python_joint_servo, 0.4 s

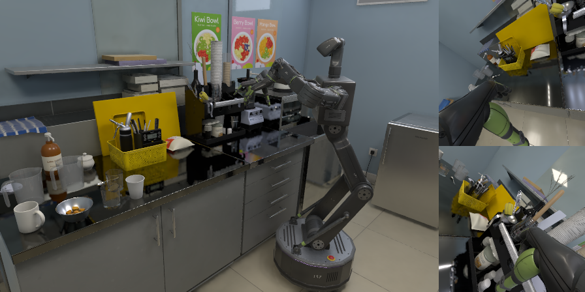R joints 77 71 -66 110 58 -53 32, 562 -321 327, 36 -1 -93, 91 21 34, 66, tips 15 -9 124, 15 101 125, 6 43 74, -10 40 66, -22 39 59. L joints 108 62 -78 125 80 -91 62, 427 226 391, 0 0 -100, -100 0 0, 96, tips 15 12 123, 21 -106 124, 4 -106 125, -13 -107 122, -28 -104 102. Torso joints 479. Base. Camera 368 1800 707, 15 -93 -33, -99 -17 2
right.servo_j([1.338, 1.243, -1.159, 1.917, 1.009, -0.918, 0.553])
right.gripper.move(0.066)
right.move_thumb(0.015, -0.009, 0.124)
right.move_index(0.015, 0.101, 0.125)
right.move_middle(0.006, 0.043, 0.074)
right.move_ring(-0.010, 0.040, 0.066)
right.move_little(-0.022, 0.039, 0.059)
left.servo_j([1.886, 1.085, -1.363, 2.179, 1.397, -1.585, 1.075])
left.gripper.move(0.096)
left.move_thumb(0.015, 0.012, 0.123)
left.move_index(0.021, -0.106, 0.124)
left.move_middle(0.004, -0.106, 0.125)
left.move_ring(-0.013, -0.107, 0.122)
left.move_little(-0.028, -0.104, 0.102)
torso.move(0.479)
base.move(0.000, 0.000, 0.000)

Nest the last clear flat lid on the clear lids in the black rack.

finish()
